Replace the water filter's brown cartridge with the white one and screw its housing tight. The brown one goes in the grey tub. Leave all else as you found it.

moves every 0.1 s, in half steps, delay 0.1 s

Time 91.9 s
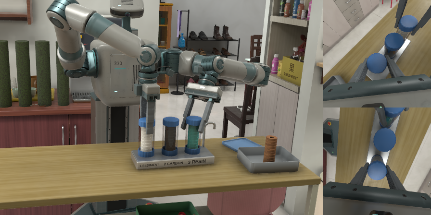C516 R490623593500600500533500405058e414524618 L531624600471582450413500550058e607587694

R496496501500500500500
hold
R496496501500496500514
R498496502500486500500
R498498502500468500500
R497500504500446500500
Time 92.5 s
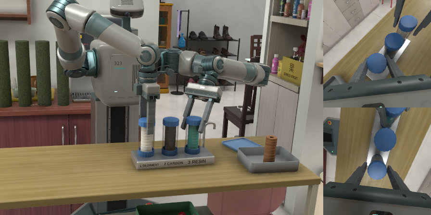C516 R490622593500600500539500408072e414524617 L531624600471582450413500550058e607587694

R498500502500420500500
R497500504500398500500
R498498502500382500500
R498498502500374500500
R498498502500372500500e488542474
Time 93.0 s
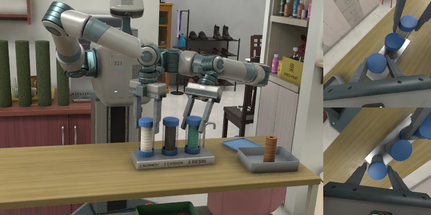C516 R490623593500600500590500456072e410531613 L531624600471582450413500550058e607587694

R498500502500372500500
R498500502500372500500
R498500502500372500500
R498498502500372500500e493538483
R498498502500372500500
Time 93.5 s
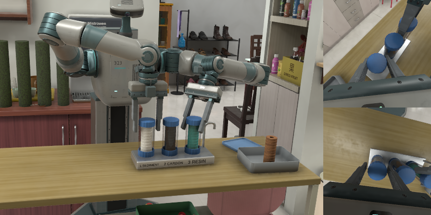C516 R490623593500600500589500546072e408539608 L531624600471582450413500550058e607587694

R498498502500372500500
R498498502500372498500
R496498501500380500500e498530488
R498498502500394500500
R498498502500418500500
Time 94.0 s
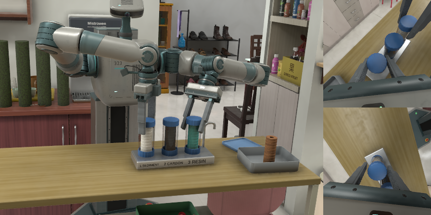C516 R490623593500600500520500598072e406545606 L531624600471582450413500550058e607587694

R500498502500444500500
R498498502500474500484
R498498502500500500500
R498498502500528500500
R498498502500556500500
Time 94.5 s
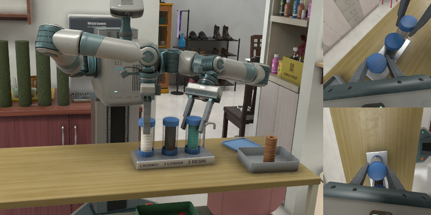C516 R490623593500600500498500600058e406547605 L531624600471582450413500550058e607587694

R498498502500584500500e507482507
R498498502500608500500
R498498502500622500500
R498498502500630500500
R498498502500632500500e512468514
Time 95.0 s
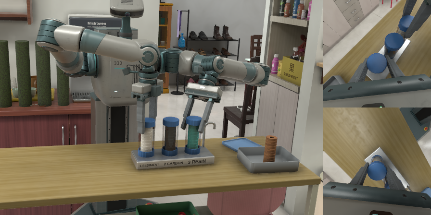C516 R490623593500600500568500573058e407542607 L531624600471582450413500550058e607587694

R496498499500634500500
R496498499500634500500
R496498499500634500500
R496498499500634500500e519464521
R496498499500634500500
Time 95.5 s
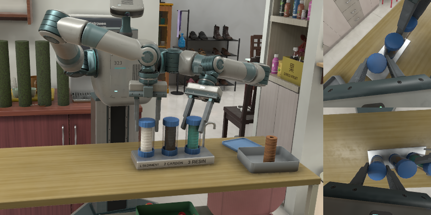C516 R490623593500600500600500494058e408536610 L531624600471582450413500550058e607587694

R496498499500634500500
R494498499500634500500
R494498499500622500500
R494498499500602500500
R494498501500572502500
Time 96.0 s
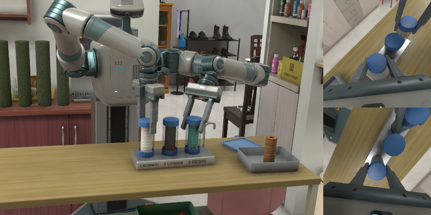C516 R490623593501600500549500413058e413526616 L531624600471582450413500550058e607587694

R494498501500540502500
hold
hold
hold
hold
R494498501500490500514
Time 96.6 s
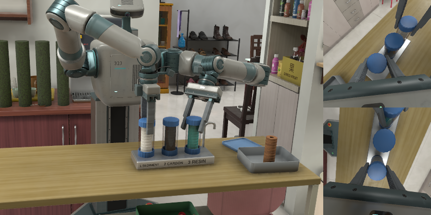C516 R491623593500600500532500405058e414525617 L531624600471582450413500550058e607587694

R494498501500478500500
R496498501500454500500
R498498502500430502500
R498498502500402500500
R498498502500382500500e488538476
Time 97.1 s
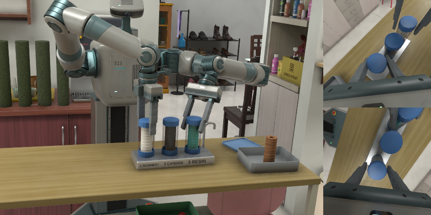C516 R490623593500600500557500418072e412527615 L531624600471582450413500550058e607587694

R498500502500370500500
R498498502500366500500
R497498504500366500500
R498498502500366498500
R498498502500366498500e491540480
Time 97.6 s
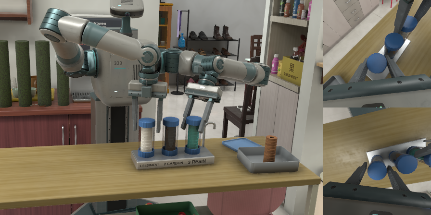C516 R490623593500600500600500498072e409535611 L531624600471582450413500550058e607587694

R498498502500366498500
R498498502498366500500
R498498502498366500500
R498498502500366500500
R498498502500368500500e498534486
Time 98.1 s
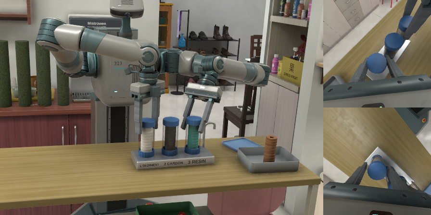C516 R490623593500600500558500582072e407542607 L531624600471582450413500550058e607587694

R498498502500380500500
R497498504500400500500
R497500504500428500500
R498500502500456500484
R498498502500486500500
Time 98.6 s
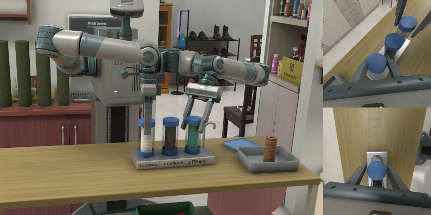C516 R490623593500600500484500599058e406548604 L531624600471582450413500550058e607587694

R498498502500512500500
R498498502500542500500
R498498502500570500500e507486505
R498498502500596500500
R498498502500616500500
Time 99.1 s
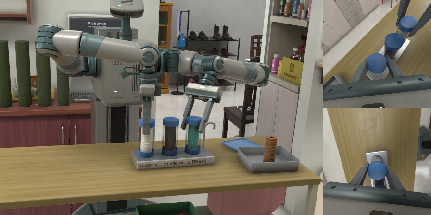C516 R490623593500600500516500599058e406546605 L531624600471582450413500550058e607587694

R498498502500628500500e510472512
R498498502500632500500
R498498502500634500500
R498498502500634500500e514468514
R498498502500636500500
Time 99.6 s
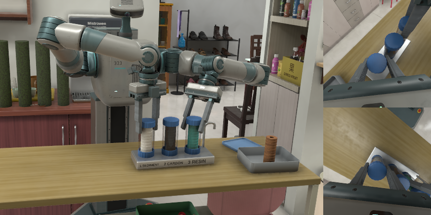C516 R490623593500600500589500546058e407540608 L531624600471582450413500550058e607587694

R498498500498636500500
R498498500498638500500
R498498502500638500500e521462522
R497498504500638500500
R498498502500634500500
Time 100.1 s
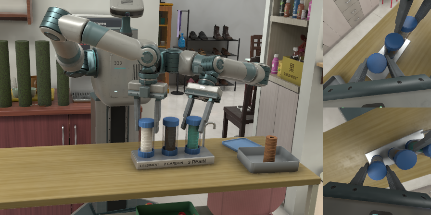C516 R490623593500600500589500454059e410532612 L531624600471582450413500550058e607587694

R497498504500618500500
R496498501500594500500
R498496502500560500500
hold
hold
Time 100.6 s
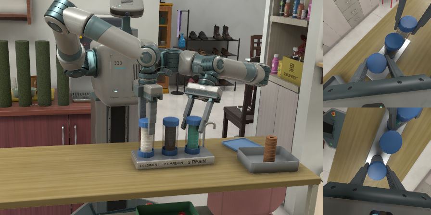C516 R490623593500600500548500413058e412527615 L531624600471582450413500550058e607587694

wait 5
R498494502
hold
hold
R498494502500504500490
hold
hold
hold
hold
R498494502500506500500
R498494502500508500500
hold
hold
hold
R498494502500508500515 L495498503500500500518
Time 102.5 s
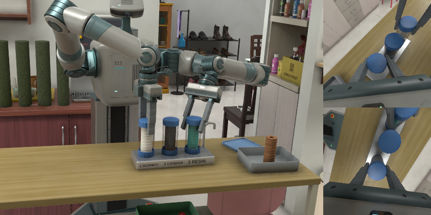C516 R490623593500600500547500412058e413526616 L531624600471582450413500550058e607587694

hold
hold
hold
R498494502 L503492505
R498478502 L508476513
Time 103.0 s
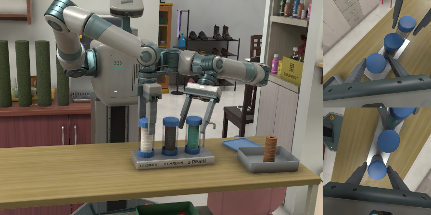C516 R490623593500600500544500410073e413526616 L530624600471582450413500550076e607587694

R498454502 L514452529
R497430504 L521428544
R495412503 L528410555
R492400501 L531404560
R481400495 L528412555
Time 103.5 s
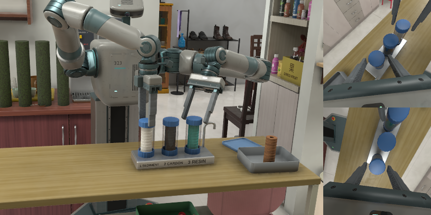C516 R490611593500600500544500410073e411521619 L535612607471582450413500549076e611580701

R465412488 L521430544
R456430485 L514454529
R458450483 L506474515
R467468489
hold
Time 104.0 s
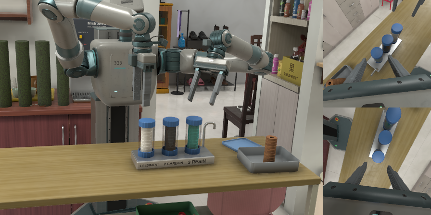C516 R484596590501600500544500410073e405517622 L538600614471582450413500550076e613576705

hold
hold
hold
hold
hold
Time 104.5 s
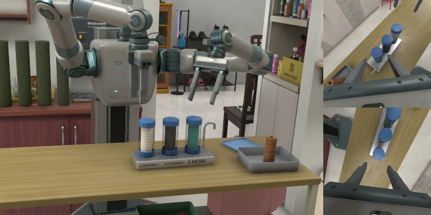C516 R482594590500600500544500410073e403517622 L539600615471582450413500550076e613576705

hold
R498500502
hold
hold
hold
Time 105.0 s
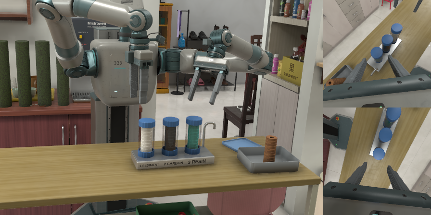C516 R482594590500600500544500410073e403517622 L539600615471582450413500550076e613576705

done
